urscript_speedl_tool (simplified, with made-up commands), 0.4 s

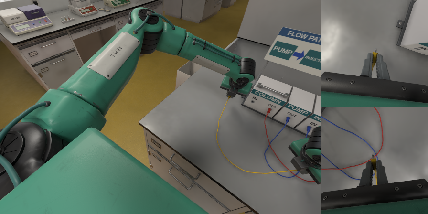R 470 493 161, 41 91 6, 15 0 -99, 10. L 344 493 511, 22 91 35, 85 0 -53, 10. Base. Camera 573, 0 75 66, 100 0 0

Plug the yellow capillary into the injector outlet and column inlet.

right: speedl(in_tool([0.194, -0.061, 0.084, 0.31, 0.00, -0.65]), a=5)
right: rq_move(254)
left: speedl(in_tool([-0.042, 0.126, -0.012, -0.07, 0.01, 0.18]), a=5)
left: rq_move(254)
set_base([0.000, 0.000, 0.000])
